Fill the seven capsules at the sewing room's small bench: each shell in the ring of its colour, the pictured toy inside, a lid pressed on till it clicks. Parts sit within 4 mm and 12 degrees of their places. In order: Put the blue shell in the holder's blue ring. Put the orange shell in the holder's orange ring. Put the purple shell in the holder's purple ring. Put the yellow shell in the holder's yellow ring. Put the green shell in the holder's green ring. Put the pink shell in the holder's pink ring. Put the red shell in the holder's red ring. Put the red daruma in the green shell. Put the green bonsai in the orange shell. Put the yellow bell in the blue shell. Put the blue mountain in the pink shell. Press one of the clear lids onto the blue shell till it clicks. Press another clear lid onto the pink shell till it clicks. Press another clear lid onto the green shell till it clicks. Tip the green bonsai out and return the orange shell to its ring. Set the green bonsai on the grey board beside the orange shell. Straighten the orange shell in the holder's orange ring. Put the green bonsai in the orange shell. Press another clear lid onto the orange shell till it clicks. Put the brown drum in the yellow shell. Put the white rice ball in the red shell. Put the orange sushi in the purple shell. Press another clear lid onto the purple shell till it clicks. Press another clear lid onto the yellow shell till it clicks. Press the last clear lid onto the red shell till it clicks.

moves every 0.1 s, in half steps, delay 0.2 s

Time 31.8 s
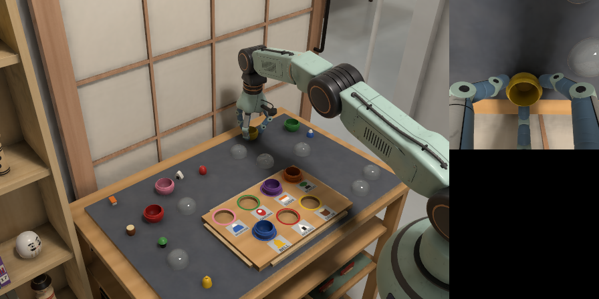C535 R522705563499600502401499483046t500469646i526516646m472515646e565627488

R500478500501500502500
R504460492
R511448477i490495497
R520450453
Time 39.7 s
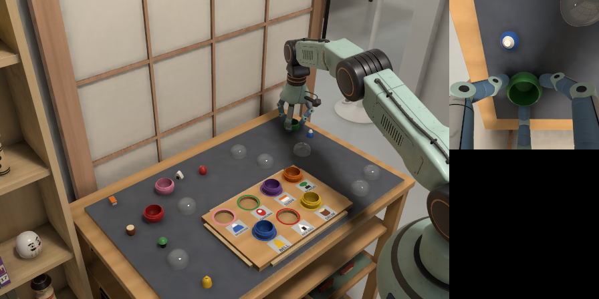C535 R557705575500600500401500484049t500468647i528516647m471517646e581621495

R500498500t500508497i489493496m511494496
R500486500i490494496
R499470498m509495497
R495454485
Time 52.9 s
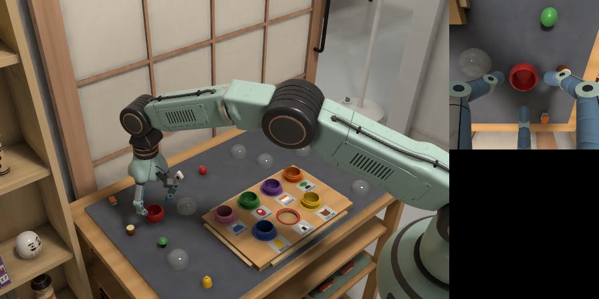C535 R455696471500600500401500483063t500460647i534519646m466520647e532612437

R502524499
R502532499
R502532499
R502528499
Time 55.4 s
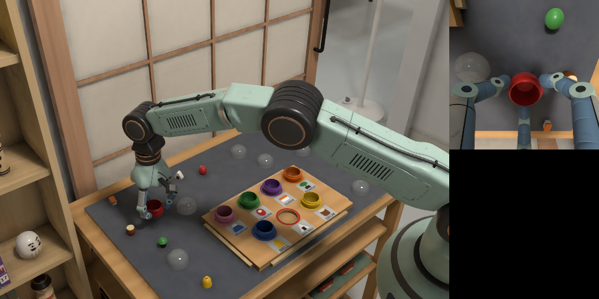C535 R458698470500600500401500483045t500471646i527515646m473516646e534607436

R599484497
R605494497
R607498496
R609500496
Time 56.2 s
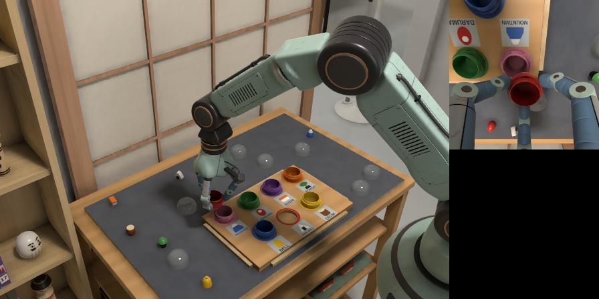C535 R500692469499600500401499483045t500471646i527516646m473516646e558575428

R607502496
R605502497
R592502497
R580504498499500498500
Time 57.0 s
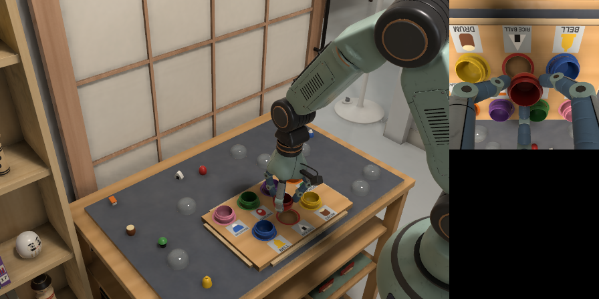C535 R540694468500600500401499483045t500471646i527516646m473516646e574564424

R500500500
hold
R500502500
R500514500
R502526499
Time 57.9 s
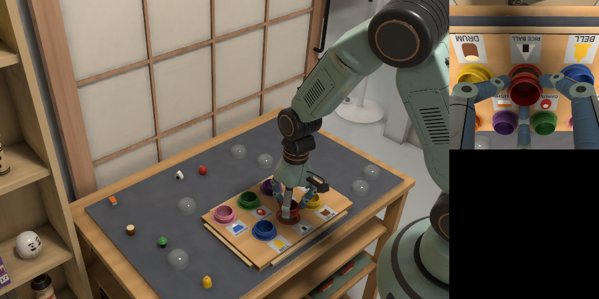C535 R542700468500600500401500483045t500471646i527516646m473516646e570567427

R502508499
hold
R500502500
hold
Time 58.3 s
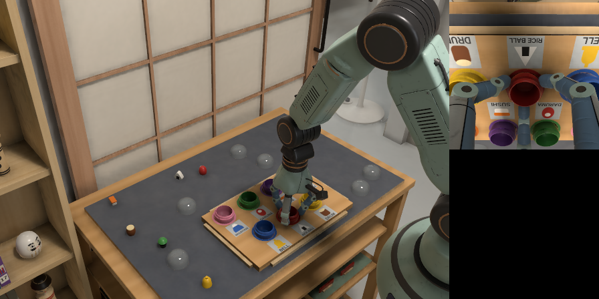C535 R542704468500600500401500483045t500471646i527516646m473515646e569568428

Rt500506498i492496497m508495497
R500498500t500502499i497498499m503498499
R500494500t500499500i501500500m499501500
R500490500t500497500i502502500m497502500
R498484501t500495500i504503500m496502500
R497472503t500491500i507504500m493504500
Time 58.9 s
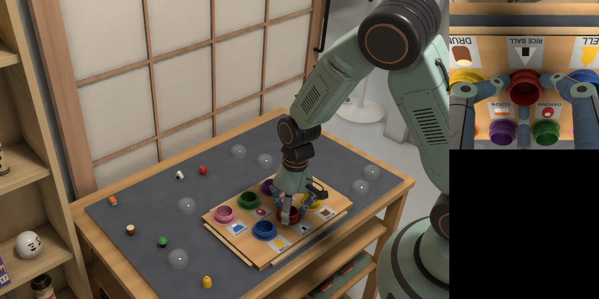C535 R542703468500600500401500483048t500469646i528516646m472516646e569568428

R491460510t500493500i505502500m495503500
R473460524
R453468542
R439482555
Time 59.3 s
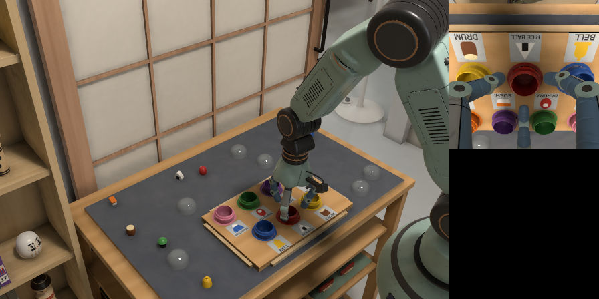C535 R540696469500600500401500483063t500460646i534520646m466520646e573565426

R429492563
R425498564
R424498567
R425500564
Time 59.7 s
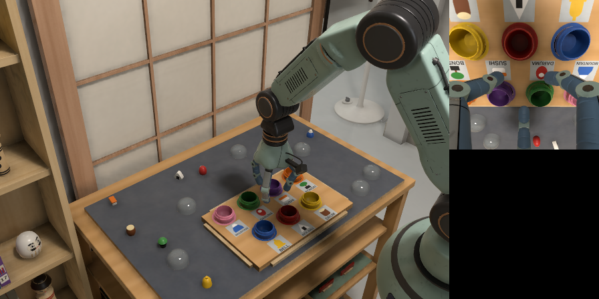C535 R526692481501600499401500483064t500460646i535520646m465520646e565571434

R425500564
R424500567
R424502567
R425502564
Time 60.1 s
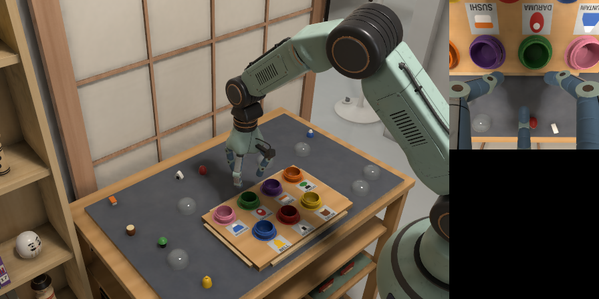C535 R510692496501600499401501483064t500460646i535520646m465520646e557582444

R429504563
R435508557
R446514546
R461520533
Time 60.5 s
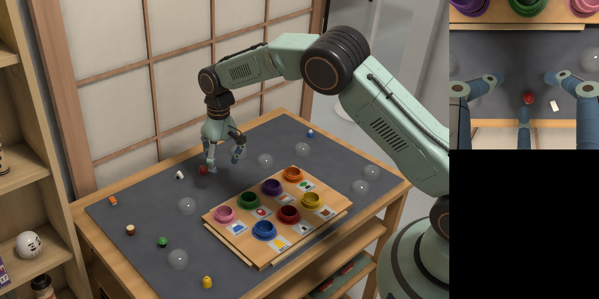C535 R495693508501600499401501483064t500460646i535520646m465520646e551594453

R474524522
R487514511
R497504503
R500500500
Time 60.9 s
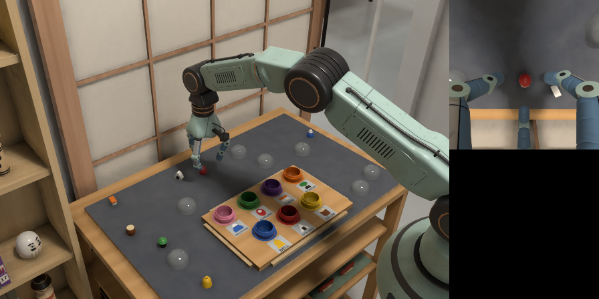C535 R486697516501600499401501483064t500460646i535520646m465520646e546608460

hold
Rt500506500i495497500m505497500
Rt500512500i490494500m510494500
Rt500512500i490494500m510494500
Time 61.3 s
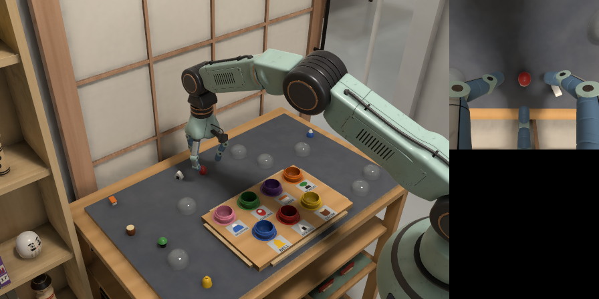C535 R486697516500600500401500483062t500461646i534519646m466519646e546608460

Rt500504500i496498500m504498500
Rt500504499i495497499m505497499
Rt500503500i496498500m503498500
Rm503498500
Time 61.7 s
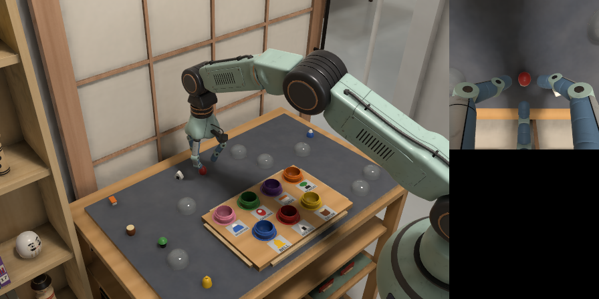C535 R486697516500600500401500483042t500471646i525515646m474515646e546607460

Rt500503499i496498499m504498499
Rt500501500i499500500m501500500
Rt500503499i496498499m504498499
R500504500t500498501i501501501m499501501
R499520503t500503499i496497499m504498499
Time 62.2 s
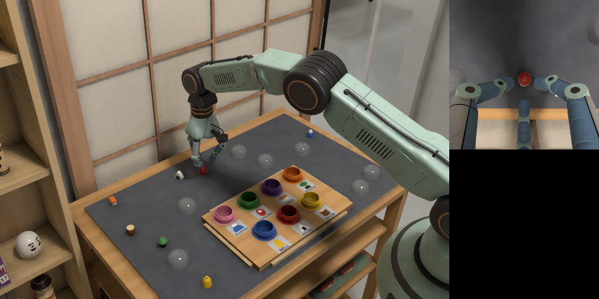C535 R486697516500600500401500483033t500476646i521512646m479512646e546607460

R499536503t500499501i502501501m499501501
R498538501
R498530501
R498516501
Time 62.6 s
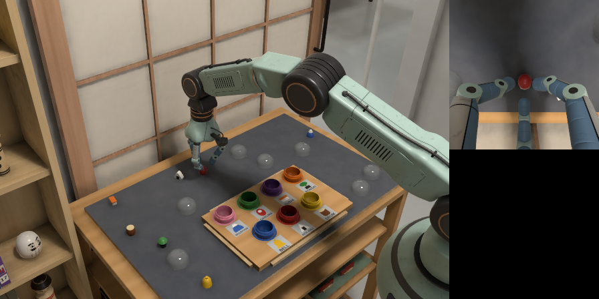C535 R486703517500600500401500483030t500476646i520511646m480512646e545611461

R500506500m499500500
R500500500
hold
Rt500505500i496497500m504498500
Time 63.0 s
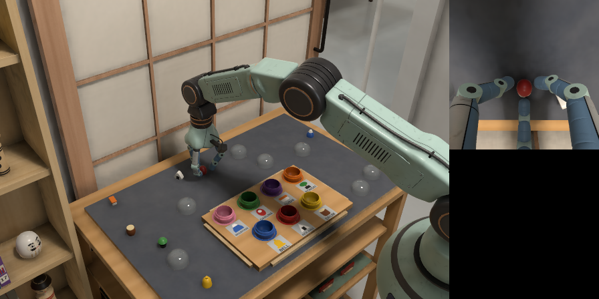C535 R485706517500600500401500483033t500475647i521512647m479512646e544612461

hold
Rt500505500i495497500m504498500
Rt500505500i495498500m504498500
Rt500505500i495498500m504498500
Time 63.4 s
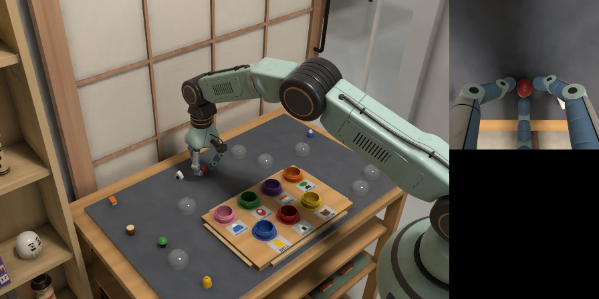C535 R485706517500600500401500483027t500479647i519511647m481511647e544612461

Rt500505500i495497500m504497500
Rt500501500i499499500m500499500
Rt500502498i497498498m503498498
R500498500
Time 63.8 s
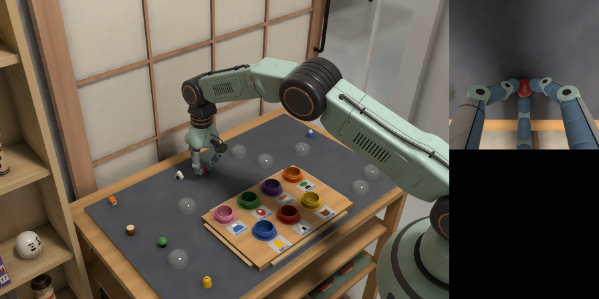C535 R485706517500600500401500483018t500484647i515509648m484509647e544612461

R500488500
R502472499
R507458491
R518450479
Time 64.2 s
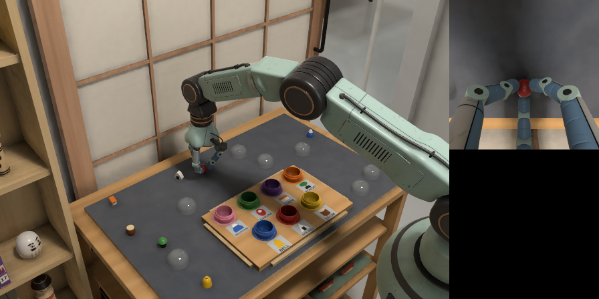C535 R485703517500600500401500483018t500484646i514508647m485509646e545610460

R535452460
R552464442
R562480428
R567492424
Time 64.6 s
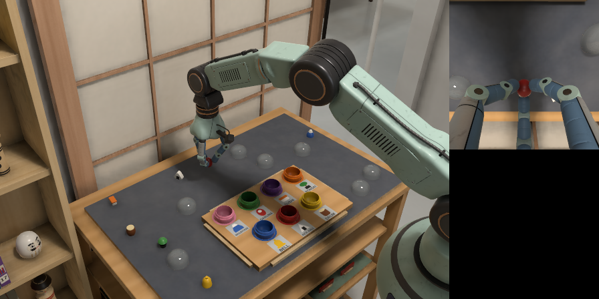C535 R493693509500600500401500483018t500484646i514508647m485509646e550595453

R568498423
R567500424
R560502430
R552506442
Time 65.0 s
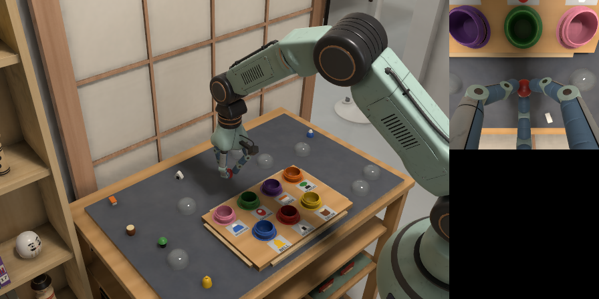C535 R507692492499600500401499483018t500484646i514508647m485509646e558580440

R539510454
R527512469
R514510485
R504504494
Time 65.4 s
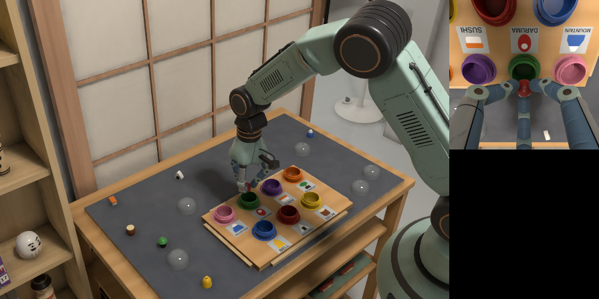C535 R516694482500600500401500483018t500484646i514508647m485509646e561575435

hold
hold
R498512501
R498526501500498500500
R498526501
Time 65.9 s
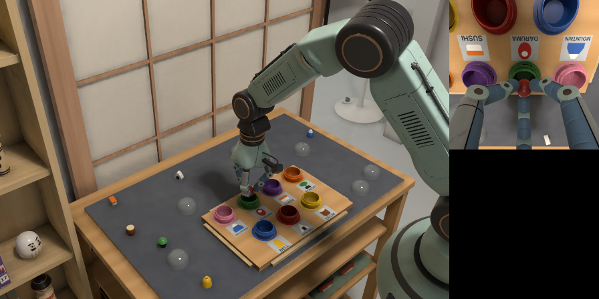C535 R517695481500600500401500483018t500484646i514508647m485509646e561574434

R500520500
hold
hold
hold
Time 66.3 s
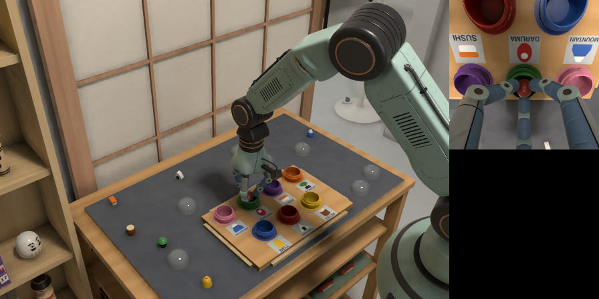C535 R517700481500600500402500482017t500484646i514508646m485509646e559576435

Rt500501500i499499500m501500500
Rt500499500i499500500m500500501
Rt500498500i502501500m498501500
Rt500496500i504502500m496502500
Rt500496500
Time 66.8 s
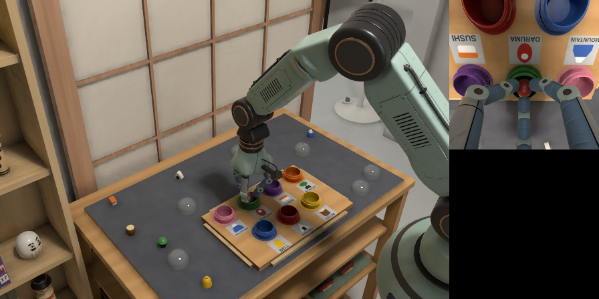C535 R517699481500600500402500482018t500483646i515508647m485509647e559576435

Ri503502500
Rt500496501i503502501m497502501
Rt500496501i503502501m496502501
R500500500m496503501
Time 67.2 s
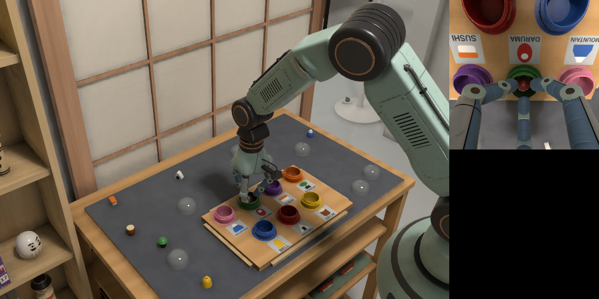C535 R517699481500600500402500482022t500481645i517509646m483509646e560576435

R500494500t500495501i504503501m496503501
R501486502t500496501m496503501
R501474502t500499500m500500501
R500470500t500501500i500499500m501499500
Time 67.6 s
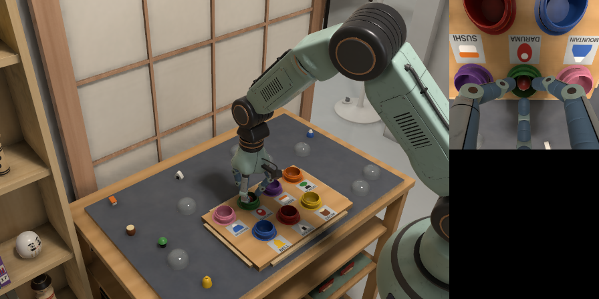C535 R517699481500600500402500482030t500477646i519511647m480512646e560576435

R499470498i499499500m502499500
R500478500
R500490500
R500498500
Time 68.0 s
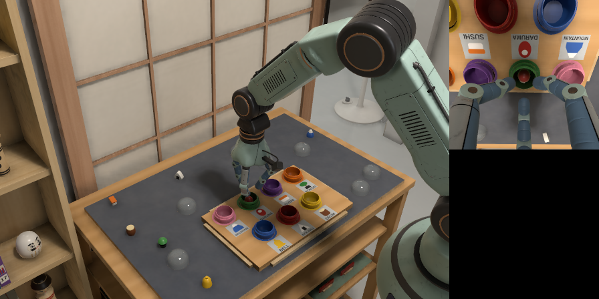C535 R517692481500600500402500482029t500478646i520511647m480511647e562573433

hold
hold
R481500488t500497500i502502500m498501500
R459500474500502500500
R440502462
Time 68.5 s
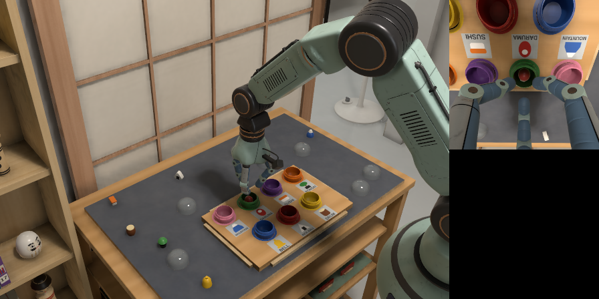C535 R517692481500600500402500483029t500478646i519511647m480511647e562573433

R427502454
R416502449
R411500444
R407500441
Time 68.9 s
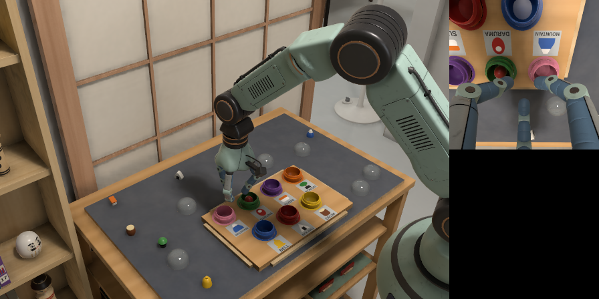C535 R505692473501600500401501483034t500475646i521513647m479512647e558576430

R407500441
R407502441
R411504444
R419508450
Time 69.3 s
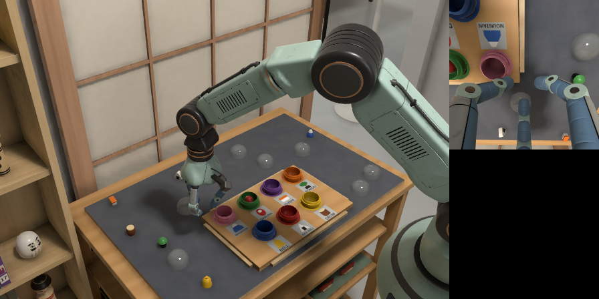C535 R485692461501600500401501483034t500475646i521513647m479512647e549583426

R432514456
R448522467
R467526480
R486516490
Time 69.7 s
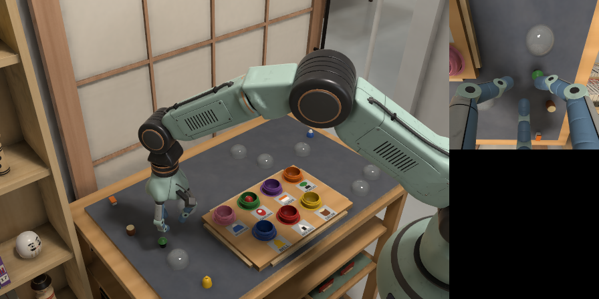C535 R467694450501600500401501483034t500475646i521513647m479512647e540593423

R495504498
hold
hold
R507512502
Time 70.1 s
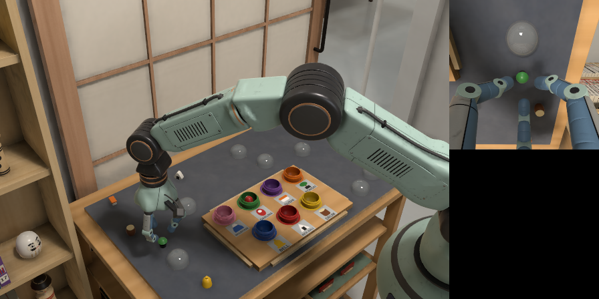C535 R462697447500600500401500483034t500475646i521513647m479512647e537597422

R511526500
R507532502
R503534501
R500528500
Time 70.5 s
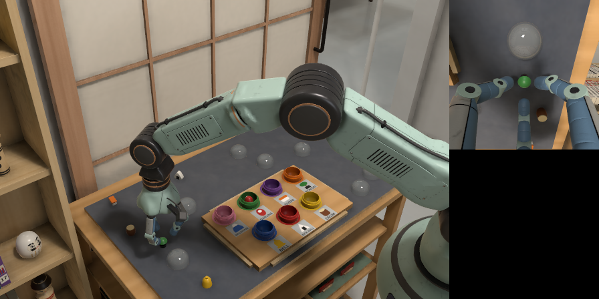C535 R464702447500600500401500483034t500475646i521513647m479512647e537598423

R499520498
R500510500
hold
R500500500
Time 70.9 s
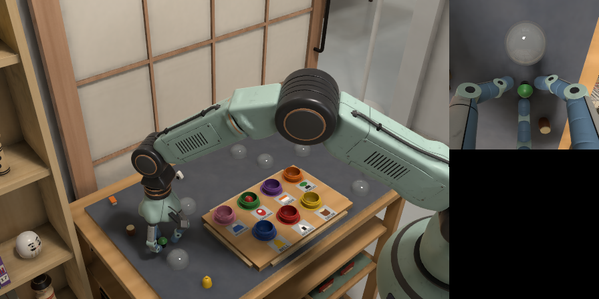C535 R464706447500600500401500483034t500475646i521513647m479512647e535600423

hold
Rt500504500i496497500m505497500
hold
Rt500504501i495497500
Rt500504501i495497500m505497500
Rt500505500i495497500m505497500
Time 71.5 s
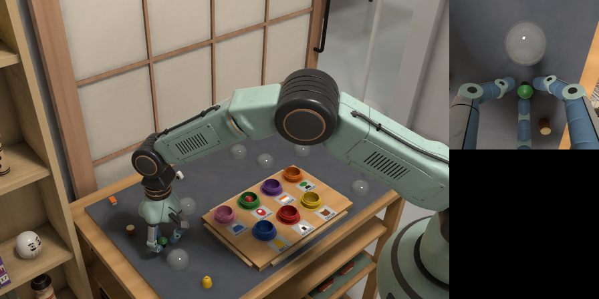C535 R464706447500600500401500483027t500478646i519511647m482510647e535600423

Rt500506500i499500500m501500500
hold
Rt500502498i495497497m505497497
R500498500t500501498i494496497m506496497
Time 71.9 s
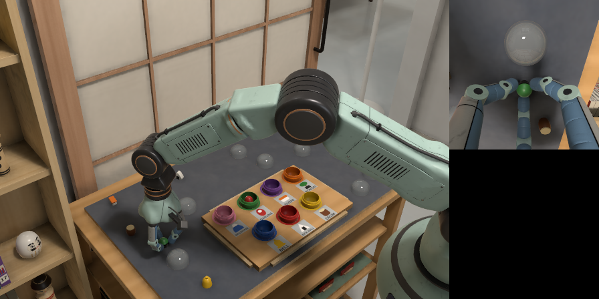C535 R464706447500600500401500483020t500482647i516509648m484509648e535600423

R500486500
R503472501i495498498m505498498
R509458507501500502500
R520448514
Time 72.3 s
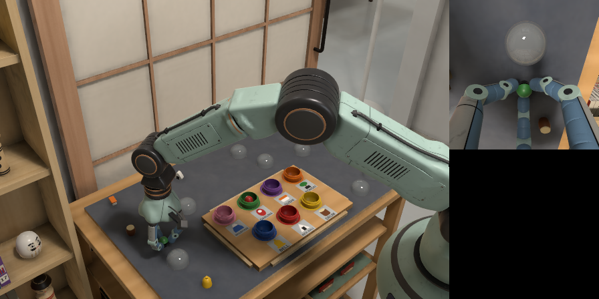C535 R464705447500600500401500483019t500482647i516508647m484508647e536599423

R542450530
R565462545
R579480555
R583494560
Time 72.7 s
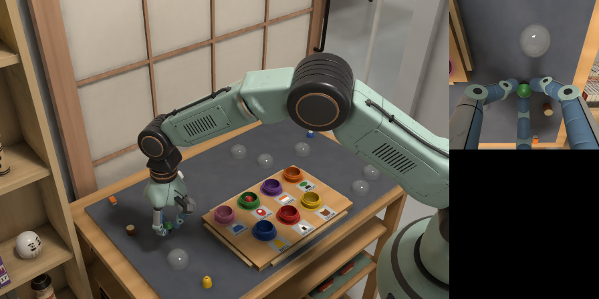C535 R469695450499600500401499483019t500482647i516508647m485508647e541591423

R583498562
R585500561
R586500559
R584500559
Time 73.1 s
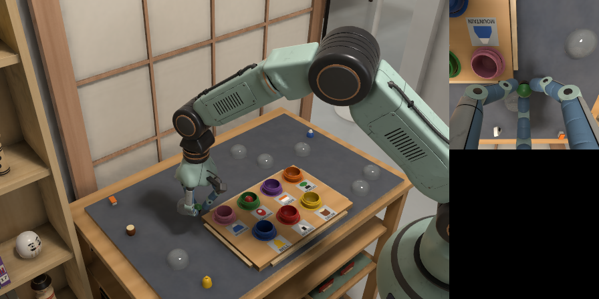C535 R489692465499600500401499483019t500482647i516508647m485508647e552580428

R585500561
R585500561
R585500561
R585500561
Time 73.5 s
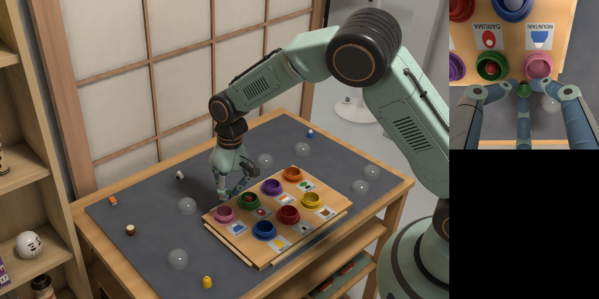C535 R508692478499600500401499483019t500482647i516508647m485508647e560575433

R583500560
R584502559501500497500
R584502559
R584502559
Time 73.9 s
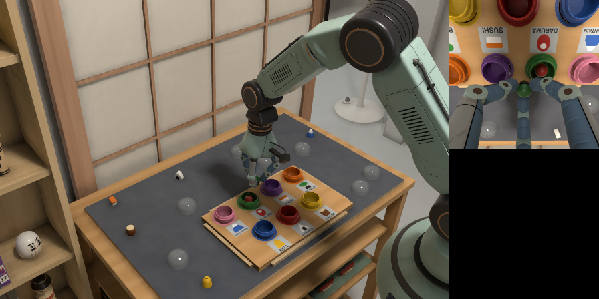C535 R526692491499600500401499483019t500482647i516508647m485508647e567572439

R574502555
R562504544
R548508534
R534512524
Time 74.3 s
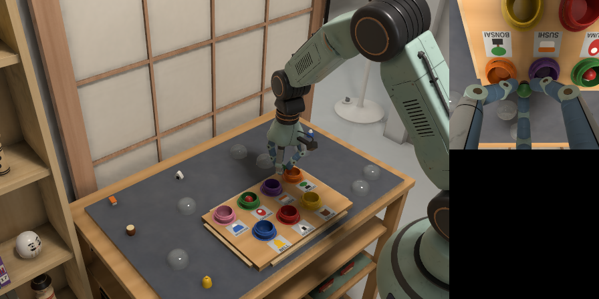C535 R542693502499600500401499483019t500482647i516508647m485508647e571572445

R517510513
hold
R500500500
hold
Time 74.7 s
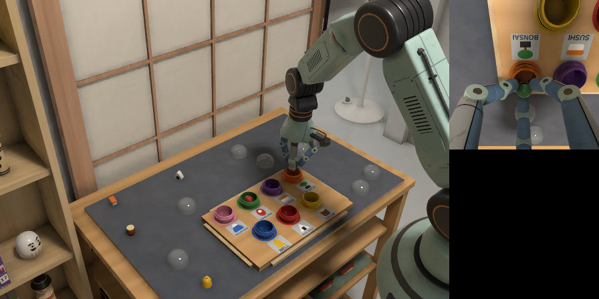C535 R550695508499600500401499483019t500482647i516508647m485508647e574572449

hold
R497510499
R497522497
R497524497
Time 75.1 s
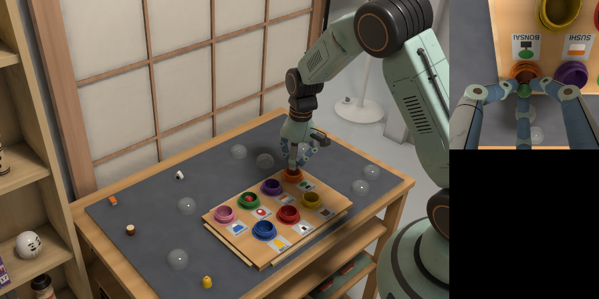C535 R550695508500600500401500483019t500482647i516508647m485508647e574573449

R497518499
hold
R500504500
hold
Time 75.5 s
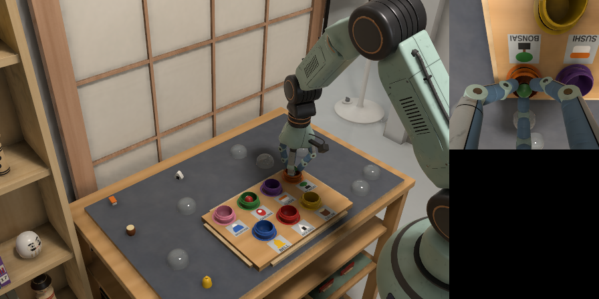C535 R549699508500600500401500483019t500482646i516509647m485508647e572574451

R500502500
Ri497499499m504499499
Rt500501500i499500500m501500500
Rt500499500i501501500m499500500
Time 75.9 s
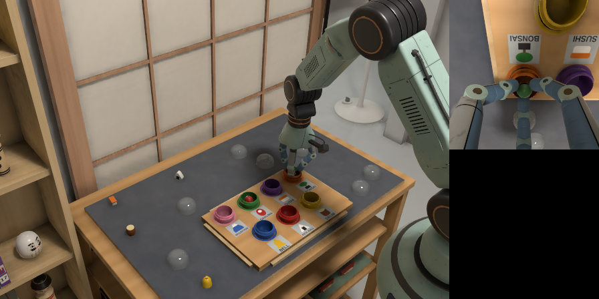C535 R549699508500600500401500483019t500483646i516509647m485508647e572574451

Rt500496500i503502500m497501500
Rt500495500i503502500m497502500
hold
Rt500499500i503501500m497502500
